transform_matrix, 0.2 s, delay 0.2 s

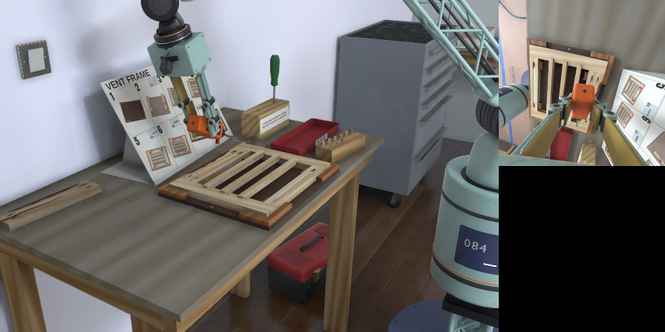R 441 -672 171, -25 12 -96, 6 -99 -14, 41. Camera 1458 134 627, -77 -50 -40, -54 84 -1
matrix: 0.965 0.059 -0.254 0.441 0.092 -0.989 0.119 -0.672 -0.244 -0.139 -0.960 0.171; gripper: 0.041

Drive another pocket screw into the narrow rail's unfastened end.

matrix: 0.993 0.114 -0.041 0.369 0.119 -0.978 0.169 -0.625 -0.021 -0.172 -0.985 0.227; gripper: 0.032
